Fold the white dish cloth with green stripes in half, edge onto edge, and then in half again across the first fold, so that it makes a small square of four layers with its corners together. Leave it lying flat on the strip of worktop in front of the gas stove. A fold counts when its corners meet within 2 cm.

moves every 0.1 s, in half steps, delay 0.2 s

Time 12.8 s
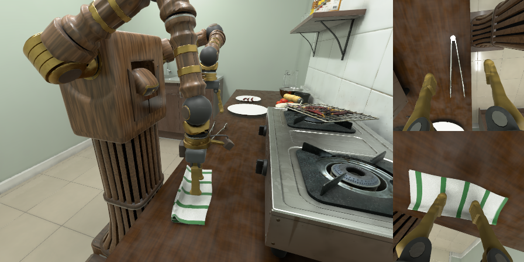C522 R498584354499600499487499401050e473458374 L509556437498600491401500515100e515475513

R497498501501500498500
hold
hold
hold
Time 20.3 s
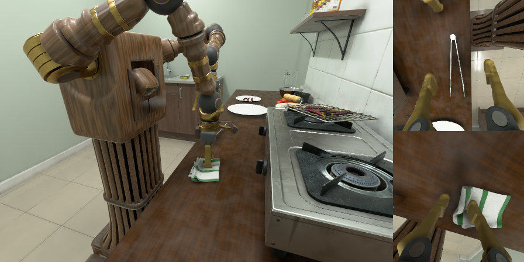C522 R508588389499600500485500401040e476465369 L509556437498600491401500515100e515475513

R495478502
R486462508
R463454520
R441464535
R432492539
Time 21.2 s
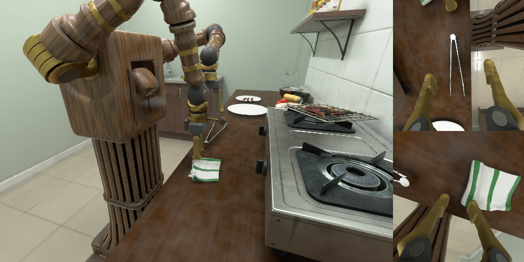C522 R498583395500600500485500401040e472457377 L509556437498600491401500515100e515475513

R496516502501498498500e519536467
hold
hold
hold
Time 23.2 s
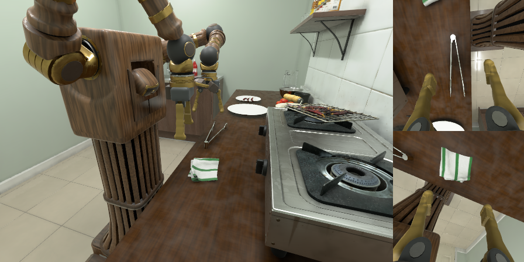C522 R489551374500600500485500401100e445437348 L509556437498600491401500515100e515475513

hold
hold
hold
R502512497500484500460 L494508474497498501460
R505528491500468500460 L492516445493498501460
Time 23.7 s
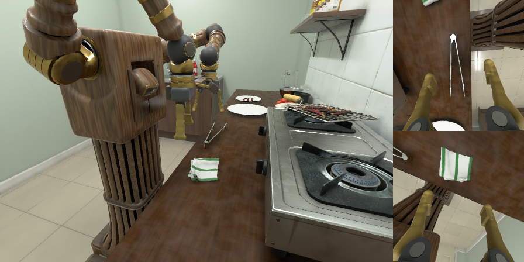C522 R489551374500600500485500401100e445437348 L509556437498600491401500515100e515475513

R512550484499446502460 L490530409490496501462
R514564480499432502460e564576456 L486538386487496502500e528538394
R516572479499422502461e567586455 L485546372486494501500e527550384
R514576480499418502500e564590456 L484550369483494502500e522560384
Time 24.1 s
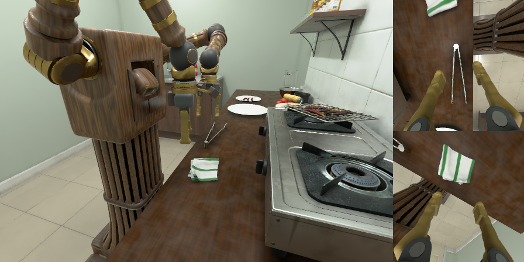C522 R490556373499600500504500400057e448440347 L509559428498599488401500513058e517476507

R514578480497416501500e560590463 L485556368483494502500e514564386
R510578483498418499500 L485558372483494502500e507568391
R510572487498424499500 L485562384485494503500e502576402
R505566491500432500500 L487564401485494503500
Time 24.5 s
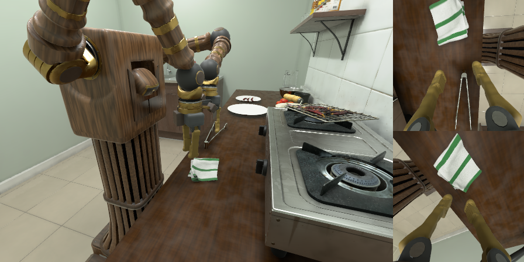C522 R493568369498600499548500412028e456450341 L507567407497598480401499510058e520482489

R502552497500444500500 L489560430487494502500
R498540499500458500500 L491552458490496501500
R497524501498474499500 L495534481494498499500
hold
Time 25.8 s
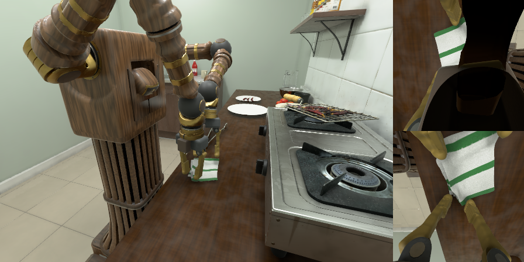C522 R494585367498600498581500442028e465463340 L506581390496596471400498507058e520494473

hold
R496508502
hold
hold
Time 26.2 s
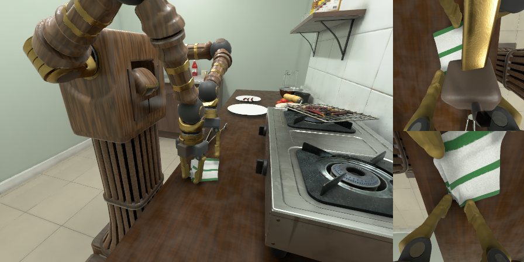C522 R494588367499600498581500442028e467466341 L506581390497596471400498507058e520494473

R494506503498500499494
R491506504498500499490e507528488
R489506507
R486506508500500500493
R486506508 L496498500
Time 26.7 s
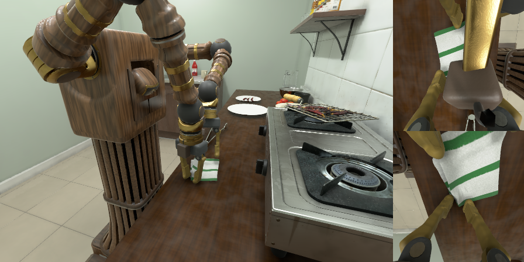C522 R494588367500600498581499441018e468465342 L506581390496596471400498507058e520494473

R487506506
hold
hold
hold
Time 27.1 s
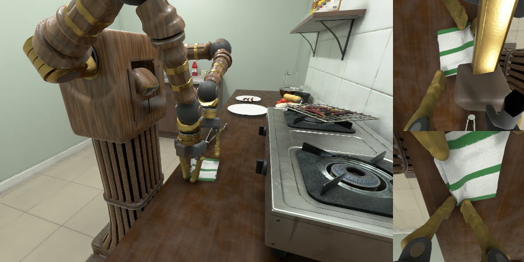C522 R493589368500600498581499441011e468466342 L506581390496596471400498507058e520494472

hold
L495508502500496500500
L493518501
L493526505500498500500
L496526507500502500500
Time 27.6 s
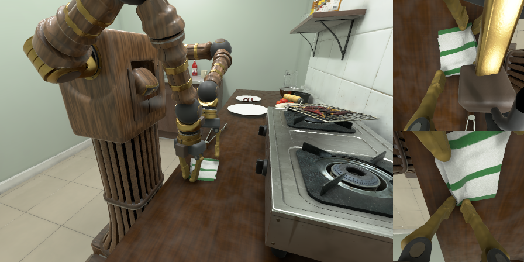C522 R492589368500600498581499441011e468465343 L506581389497596471400498506058e520494472

L499524511500506500500
L501520510
L500516509
L497514505
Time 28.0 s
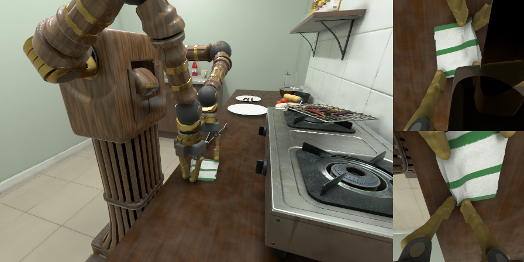C522 R492589368500600498581499441011e468465343 L506585390496596471400498507058e520497472

hold
hold
L496502502
hold
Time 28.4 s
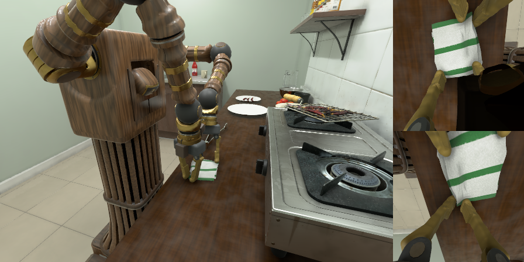C522 R492589368500600498581499441011e468465343 L506587391496596471400498508058e520498472

hold
R494504503504500509500
R493502505509500517507 L496504502
R490500506515500522500 Le502524501
R487498506518500524514 L496506502
R487498506518500522500
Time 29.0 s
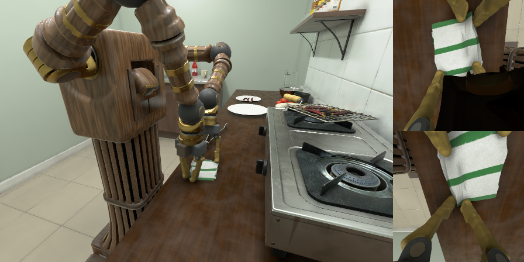C522 R492588368495600500581504441015e467467340 L506587391496596471400498508058e520498472

R490500506513500517500
hold
R491500504 L496502502
R492490502 L495492502
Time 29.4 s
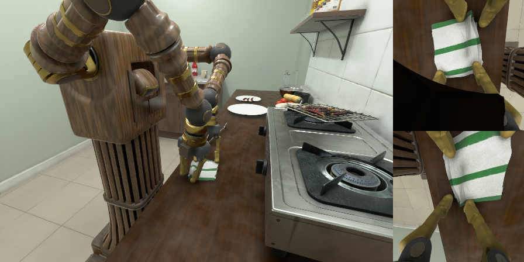C522 R491587369485598509580517442026e464473332 L506587391496596471400499508057e520499473

R495478502 L496476502
R496458502493500492500 L495456502
R496446502487500483500 L495440502
R496456502487498483500 L495450502
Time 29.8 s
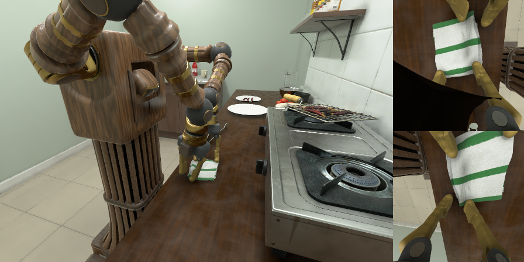C522 R491586369483598509580519442026e463473330 L506586391496596471400498508058e520498473

R496474502
hold
hold
hold
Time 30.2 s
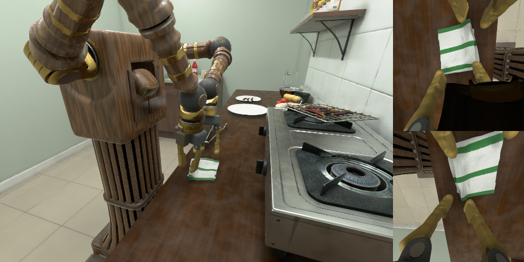C522 R491579369491600503581509442026e461464334 L506579391496596471400498508058e520492474

hold
hold
R499498513498528499500 L503472520503500499540e505504519
R503498527495560497500e525504528 L510444540505500498540e506484538
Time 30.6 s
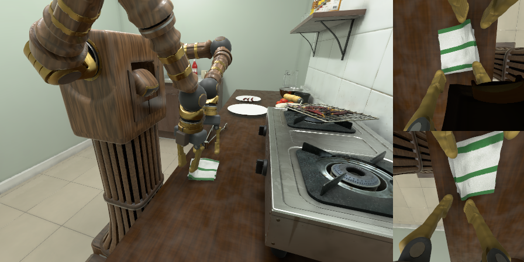C522 R491579369491600503581509442026e461463335 L506579391496596471400498508058e520492474

R509498542492594493500 L516428564506500497540e507468561
R512502553491616492500 L521430581508500498529e503464571
R513506554491626492500 L526438588508500498500e501468579
R515510555492626493500 L527444594510500499500e499476582
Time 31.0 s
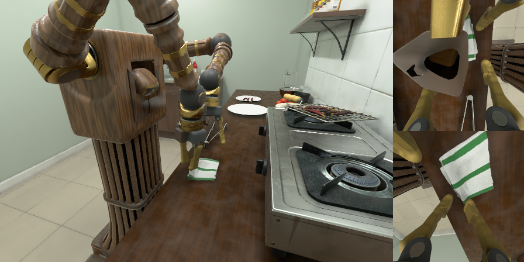C522 R492579373494600503558506419026e463461340 L508571397497596473400499508099e520488479

R513512546492606493500 L528450596510500499500e497482583
R509514537494582494500 L527452598510500499500e493484586
R503522523498550496500 L529454599510500499500e489488584
R498532512 L529458599510500499500e486492582
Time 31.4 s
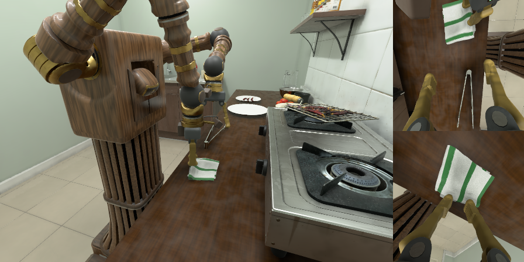C522 R494581381499600501496501400026e468455359 L513562412498597478400499508100e520481494

R497536505 L528462592509500500500e485496572
R495534504 L525468581509500500500e485498563
R496526502 L518474565507500499500e489502544
R495518504 L510482547
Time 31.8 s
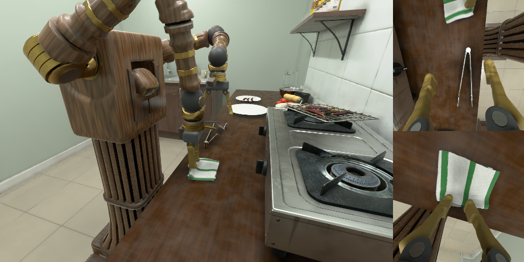C522 R495586383500600500480500402026e472457369 L518555428498598482400499508100e517478509

L505488528
hold
R495508502
hold
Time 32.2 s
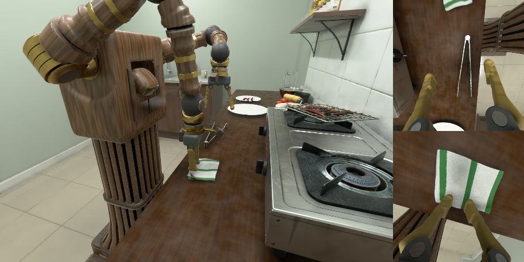C522 R495588383500600501480501402026e473459370 L520552435498599484400499508100e514477517

hold
hold
hold
L499498497
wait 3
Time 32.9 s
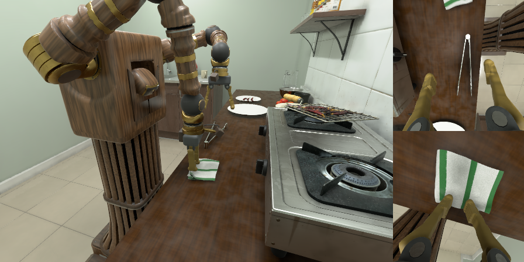C522 R495588383500600501480501402026e473459370 L520552435498599485400499508100e514477517

hold
R495484502
R495456502
R492416493
R489384482498500499540
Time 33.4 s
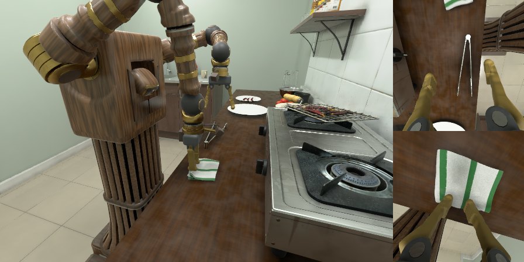C522 R495587383500600501480501402026e473459370 L520552435498599485400499508100e514477517

R481370460498500499540
R475374442500500500540
R469388425500500500540
R466404419500500500537e410480382
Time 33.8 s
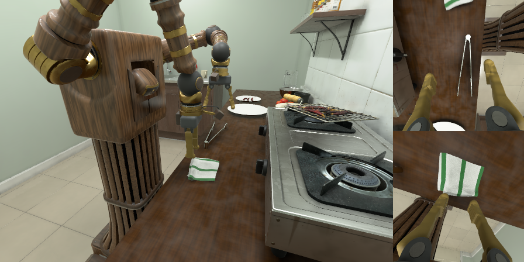C522 R494569379501600500480500402053e463448361 L520552435498599485400499508100e514477517

R468424422e424494399
R473442434e443506417
R482464455e472512448
Re498516471
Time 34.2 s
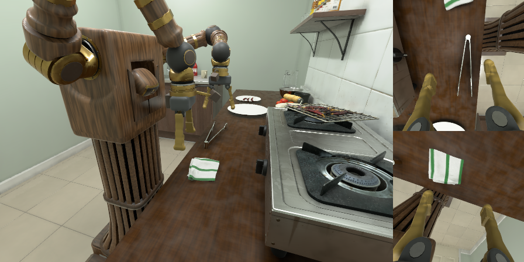C522 R489554366501600500479500402100e446439345 L520552435498599485400499508100e514477517

R493494492499500502500
hold
hold
hold
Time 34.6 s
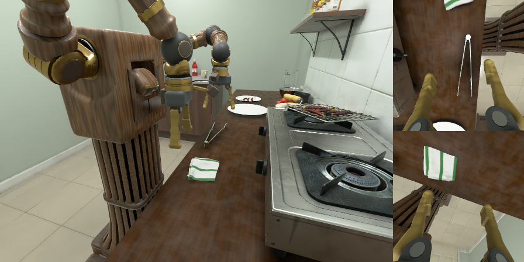C522 R488551362500600500480500402100e439438339 L520552435498599485400499508100e514476517

hold
hold
hold
hold
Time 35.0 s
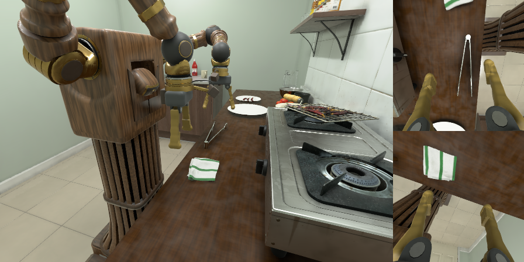C522 R488551362500600500480500402100e439438339 L520552435498599485400499508100e514476517

hold
hold
hold
hold
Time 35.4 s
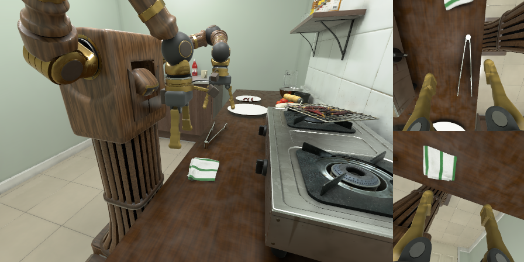C522 R488551362500600500479500402100e439438339 L520552435498599485400499508100e514476517

done
